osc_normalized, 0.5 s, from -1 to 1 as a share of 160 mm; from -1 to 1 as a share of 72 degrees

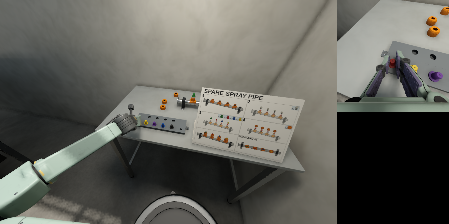R 704 278 48, 75 19 -63, 24 -97 -1, 15. Base. Camera 240 13 532, 75 11 -65, 15 -99 0

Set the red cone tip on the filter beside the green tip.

[0.101, -0.043, 0.290, 0.000, -0.001, -0.045, 0.82, 0.000, 0.000, 0.000]
